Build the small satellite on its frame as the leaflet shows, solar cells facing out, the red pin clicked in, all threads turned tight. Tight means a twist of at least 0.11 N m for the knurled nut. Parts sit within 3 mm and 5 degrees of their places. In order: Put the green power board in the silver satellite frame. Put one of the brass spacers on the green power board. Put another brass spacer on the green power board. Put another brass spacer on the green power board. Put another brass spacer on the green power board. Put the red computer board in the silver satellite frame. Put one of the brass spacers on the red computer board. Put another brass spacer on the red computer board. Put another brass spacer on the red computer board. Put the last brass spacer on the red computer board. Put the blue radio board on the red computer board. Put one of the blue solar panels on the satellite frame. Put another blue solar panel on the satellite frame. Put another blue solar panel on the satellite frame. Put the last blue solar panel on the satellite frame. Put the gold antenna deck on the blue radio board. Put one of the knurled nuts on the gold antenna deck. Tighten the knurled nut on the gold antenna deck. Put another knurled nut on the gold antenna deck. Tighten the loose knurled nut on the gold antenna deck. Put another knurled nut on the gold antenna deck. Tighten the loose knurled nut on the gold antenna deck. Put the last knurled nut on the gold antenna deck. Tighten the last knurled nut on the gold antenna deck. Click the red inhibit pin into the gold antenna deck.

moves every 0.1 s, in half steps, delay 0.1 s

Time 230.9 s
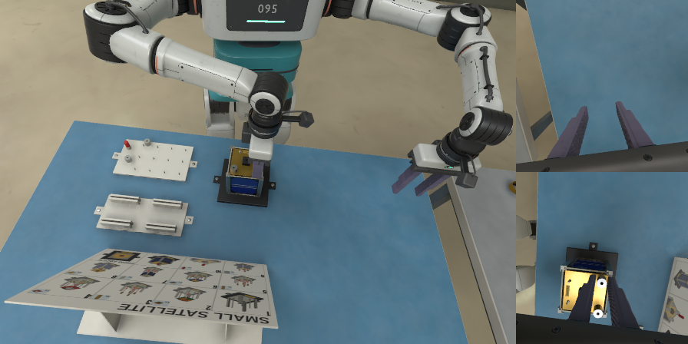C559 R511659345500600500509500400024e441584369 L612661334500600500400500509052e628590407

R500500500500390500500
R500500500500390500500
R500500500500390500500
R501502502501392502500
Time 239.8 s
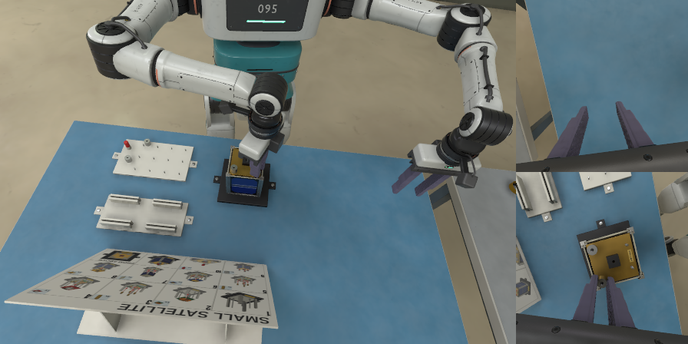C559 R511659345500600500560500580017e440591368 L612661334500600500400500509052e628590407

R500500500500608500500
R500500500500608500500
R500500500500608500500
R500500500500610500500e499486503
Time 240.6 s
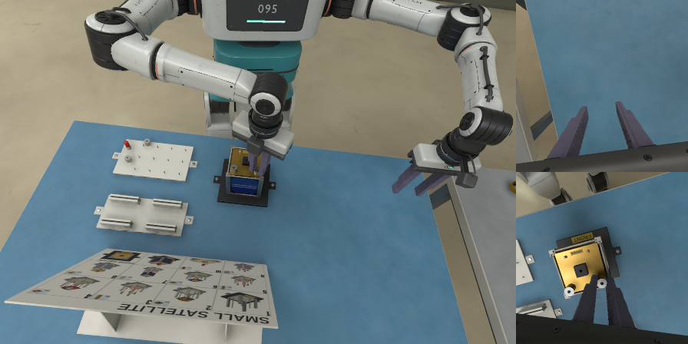C559 R512659345500600500576500435017e440587369 L612661334500600500400500509052e628590407

R499500498500608500500e502484503
R499500498500608500500
R499500498500610500500
R499500498500610500500
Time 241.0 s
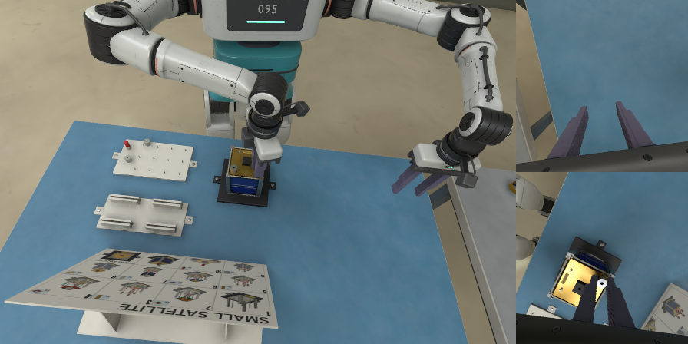C559 R512660345500600500504500400017e440584369 L612661334500600500400500509052e628590407

R499500498500610500500
R500500500500610500500
R500500500500610500500e505480504
R500500500500610500500
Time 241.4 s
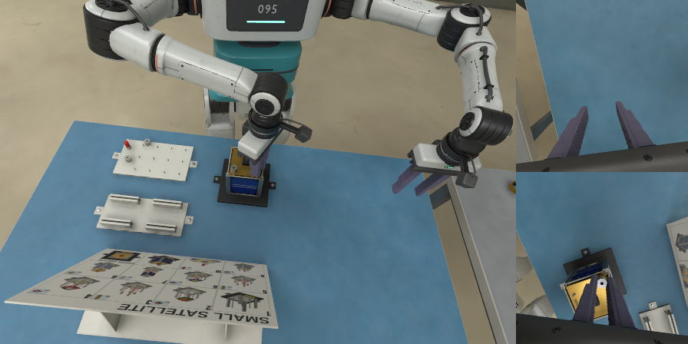C559 R512660345500600500430500429017e441581370 L612661334500600500400500509052e628590407

R500500500500610500500
R500500500500608500500
R500500500500608500500
R500500500500610500500e507478507
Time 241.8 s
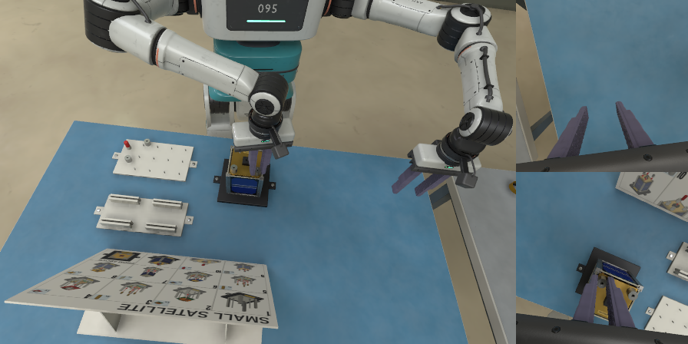C559 R512660345500600500400500503017e442578371 L612661334500600500400500509052e628590407

R500500500500610500500
R500500500500610500500
R500500500500610500500
R500500500500608500500
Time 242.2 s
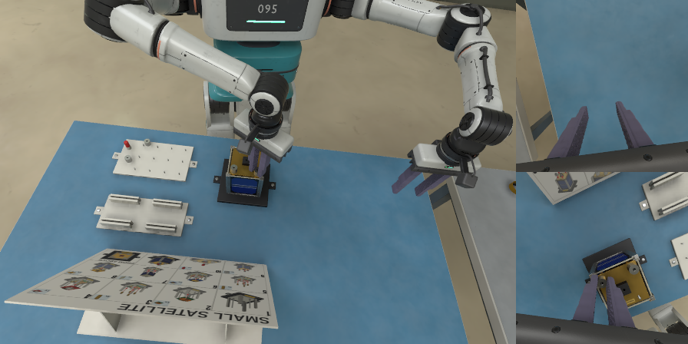C559 R511660345500600500435500576017e444573372 L612661334500600500400500509052e628590407

R500500500500608500500
R500500500500594500510e511476510
R500500500500518500506
R500500500500436500500
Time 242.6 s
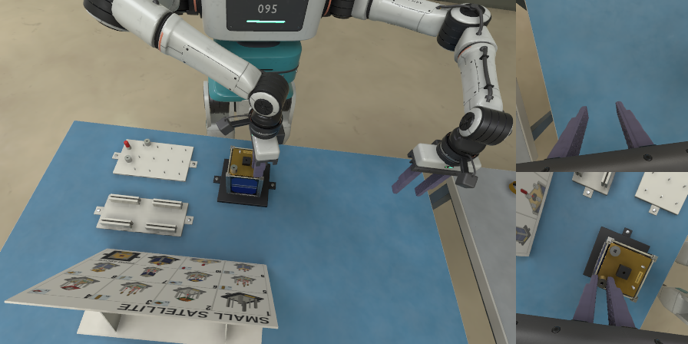C559 R512660345500600500482500598023e445570373 L612661334500600500400500509052e628590407

R500500500500398500500
R500500500500392500500
R500500500500390500500
R500500500500390500500
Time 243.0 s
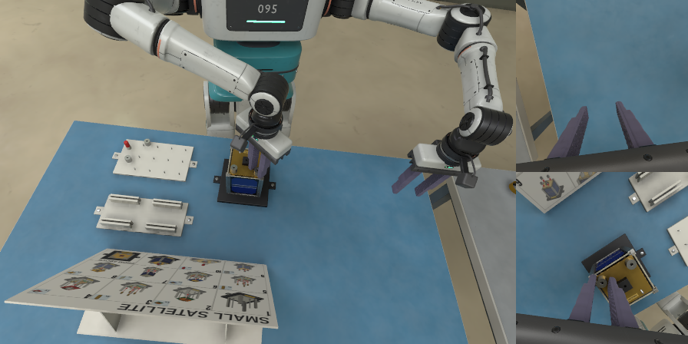C559 R512660345500600500418500557023e443575372 L612661334500600500400500509052e628590407

R500500500500390500500
R500500500500392500500
R499500498500392500500e495512496
R500500500500390500500
